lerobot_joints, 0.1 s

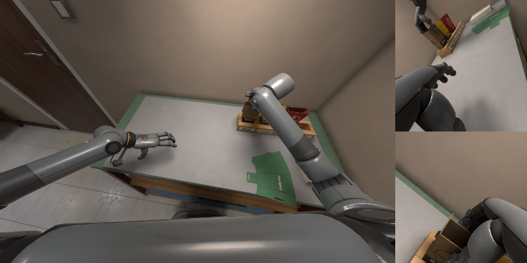R joints 18 41 -16 112 22 -83 40, 603 -297 169, 3 -2 -100, 98 -18 3, 32, tips 17 19 124, 25 68 125, 6 68 125, -14 68 121. L joints 7 78 -35 132 85 -37 -32, 418 169 75, 6 -14 -99, -34 93 -15, 96, tips 16 37 107, 32 -130 106, 6 -131 108, -21 -131 104. Torso joints 666. Base. Camera 123 -3 631, 59 -2 -81, -4 -100 0
{"right_j1.pos": 18.2, "right_j2.pos": 41.1, "right_j3.pos": -15.9, "right_j4.pos": 111.7, "right_j5.pos": 21.9, "right_j6.pos": -82.7, "right_j7.pos": 40.5, "right_grip.pos": 34, "right_thumb_x.pos": 16.7, "right_thumb_y.pos": 19.2, "right_thumb_z.pos": 123.9, "right_index_x.pos": 25.4, "right_index_y.pos": 67.7, "right_index_z.pos": 124.6, "right_middle_x.pos": 5.6, "right_middle_y.pos": 68.3, "right_middle_z.pos": 124.7, "right_ring_x.pos": -14.5, "right_ring_y.pos": 68.2, "right_ring_z.pos": 121.5, "left_j1.pos": 7.4, "left_j2.pos": 77.7, "left_j3.pos": -34.6, "left_j4.pos": 131.6, "left_j5.pos": 85.1, "left_j6.pos": -36.6, "left_j7.pos": -32.3, "left_grip.pos": 100, "left_thumb_x.pos": 16.4, "left_thumb_y.pos": 36.7, "left_thumb_z.pos": 106.6, "left_index_x.pos": 31.8, "left_index_y.pos": -129.9, "left_index_z.pos": 106.4, "left_middle_x.pos": 5.6, "left_middle_y.pos": -130.9, "left_middle_z.pos": 107.6, "left_ring_x.pos": -20.5, "left_ring_y.pos": -130.9, "left_ring_z.pos": 103.8, "t1.pos": 665.9, "forward.pos": 0.0, "left.pos": 0.0, "turn_left.pos": 0.0}

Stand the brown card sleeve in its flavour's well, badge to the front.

{"right_j1.pos": 18.2, "right_j2.pos": 41.1, "right_j3.pos": -15.9, "right_j4.pos": 111.7, "right_j5.pos": 21.9, "right_j6.pos": -82.7, "right_j7.pos": 40.5, "right_grip.pos": 37, "right_thumb_x.pos": 16.9, "right_thumb_y.pos": 19.0, "right_thumb_z.pos": 123.8, "right_index_x.pos": 25.4, "right_index_y.pos": 70.6, "right_index_z.pos": 124.6, "right_middle_x.pos": 5.6, "right_middle_y.pos": 71.3, "right_middle_z.pos": 124.7, "right_ring_x.pos": -14.5, "right_ring_y.pos": 71.2, "right_ring_z.pos": 121.5, "left_j1.pos": 7.4, "left_j2.pos": 77.7, "left_j3.pos": -34.6, "left_j4.pos": 131.6, "left_j5.pos": 85.1, "left_j6.pos": -36.6, "left_j7.pos": -32.3, "left_grip.pos": 100, "left_thumb_x.pos": 16.4, "left_thumb_y.pos": 37.7, "left_thumb_z.pos": 105.8, "left_index_x.pos": 31.3, "left_index_y.pos": -129.9, "left_index_z.pos": 106.9, "left_middle_x.pos": 5.6, "left_middle_y.pos": -130.9, "left_middle_z.pos": 107.5, "left_ring_x.pos": -20.8, "left_ring_y.pos": -131.1, "left_ring_z.pos": 103.8, "t1.pos": 665.9, "forward.pos": 0.0, "left.pos": 0.0, "turn_left.pos": 0.0}
